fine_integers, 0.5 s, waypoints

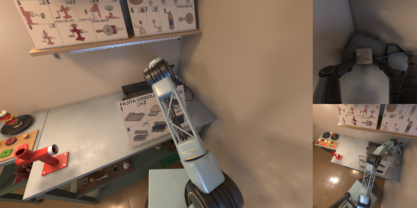R 1004 10 25, 37 -45 -81, -75 -67 3, 43, tips 0 -36 176, 30 118 162, 0 31 178, -30 118 163. Base. Camera 21 201 703, 69 -2 -72, -3 -100 0
100366,1016,2506,25167,-11152,7974,4343,0,-3576,17568,3034,11829,16208,0,3097,17782,-3034,11777,16292,0,0,0

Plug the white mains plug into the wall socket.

99872,1041,4093,25164,-11159,7976,2878,0,-2739,17383,3034,10306,17228,0,1957,17516,-3034,10404,17293,-3,0,0
